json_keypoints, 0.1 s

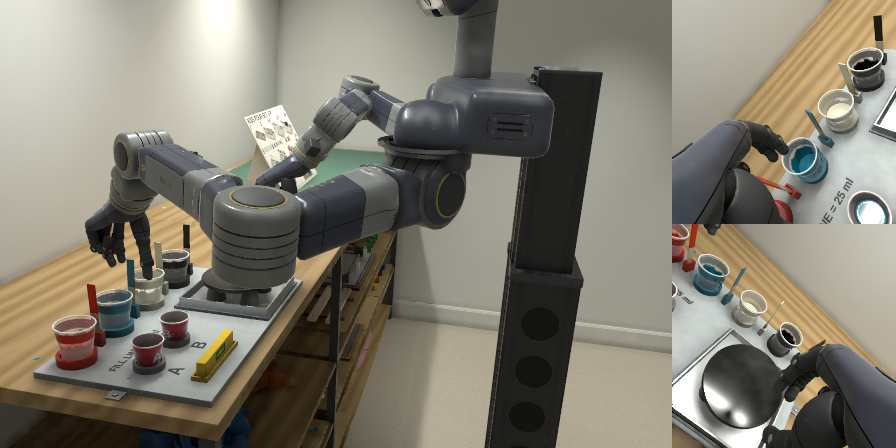R 395 -78 172, 0 0 -100, 99 11 0, 33, tips 15 23 125, 24 71 126, 7 70 125, -10 40 66, -21 39 59. L 547 204 161, -5 -9 -99, -89 46 1, 76, tips 15 -1 125, 24 -92 125, 6 -92 126, -10 -41 66, -22 -40 59. Base. Camera 6 1075 538, 21 -93 -29, -97 -23 4
{"right": {"points": [394.4, -78.3, 292.0, 368.7, -80.9, 171.9, 421.0, -75.0, 172.1], "thumb": [15.1, 23.0, 124.7], "index": [24.0, 70.8, 125.8], "middle": [6.5, 70.4, 125.3], "ring": [-9.5, 40.3, 65.8], "little": [-21.4, 38.8, 59.4]}, "left": {"points": [553.5, 214.8, 280.0, 504.6, 226.3, 160.9, 590.0, 182.4, 160.3], "thumb": [14.9, -1.2, 124.6], "index": [23.8, -92.0, 125.3], "middle": [6.2, -92.4, 125.5], "ring": [-9.6, -40.7, 66.1], "little": [-21.6, -39.5, 59.0]}, "base": [0.0, 0.0, 0.000]}

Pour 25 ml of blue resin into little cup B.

{"right": {"points": [394.7, -78.4, 292.0, 368.8, -81.0, 171.9, 421.6, -75.1, 172.1], "thumb": [14.9, 22.9, 124.8], "middle": [6.5, 70.2, 125.2], "ring": [-9.6, 40.2, 65.8], "little": [-21.3, 38.8, 59.5]}, "left": {"points": [510.7, 233.3, 294.7, 464.1, 248.6, 175.1, 551.7, 209.2, 174.5], "thumb": [15.1, -0.7, 124.5], "index": [23.7, -92.1, 125.3], "middle": [6.1, -92.6, 125.6], "ring": [-9.6, -40.8, 66.2], "little": [-21.5, -39.5, 58.3]}}
